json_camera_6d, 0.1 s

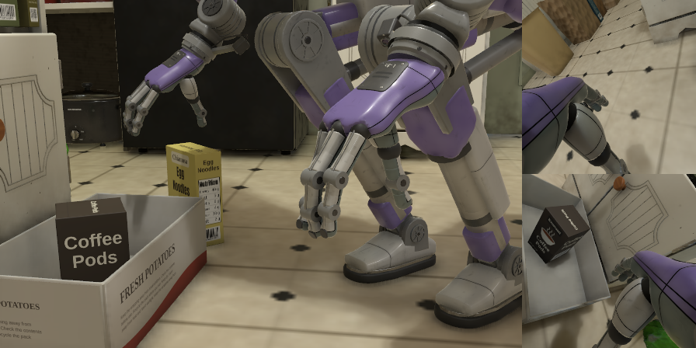R -168 -86 1113, -8 91 41, -85 15 -50, 96, tips 15 -19 119, 21 113 120, 4 114 121, -13 114 117. L 91 31 569, 2 97 22, 82 -14 55, 96, tips 15 12 123, 21 -106 124, 4 -106 125, -13 -107 122. Camera 413, -2 -97 -22
{"right": {"position": [-0.168, -0.086, 1.113], "rotation": [0.515, 0.388, -0.764, -0.853, 0.145, -0.502], "gripper": 0.096, "thumb": [0.015, -0.019, 0.119], "index": [0.021, 0.113, 0.120], "middle": [0.004, 0.114, 0.121], "ring": [-0.013, 0.114, 0.117]}, "left": {"position": [0.091, 0.031, 0.569], "rotation": [-0.566, -0.175, 0.806, 0.824, -0.139, 0.549], "gripper": 0.096, "thumb": [0.015, 0.012, 0.123], "index": [0.021, -0.106, 0.124], "middle": [0.004, -0.106, 0.125], "ring": [-0.013, -0.107, 0.122]}}

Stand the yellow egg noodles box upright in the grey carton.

{"right": {"position": [-0.154, -0.100, 1.163], "rotation": [0.541, 0.290, -0.789, -0.840, 0.145, -0.523], "gripper": 0.096, "thumb": [0.015, -0.019, 0.119], "index": [0.021, 0.114, 0.120], "middle": [0.004, 0.114, 0.121], "ring": [-0.013, 0.114, 0.118]}, "left": {"position": [0.091, 0.031, 0.569], "rotation": [-0.566, -0.174, 0.806, 0.824, -0.139, 0.549], "gripper": 0.096, "thumb": [0.015, 0.012, 0.123], "index": [0.021, -0.106, 0.124], "middle": [0.004, -0.106, 0.125], "ring": [-0.013, -0.107, 0.122]}}
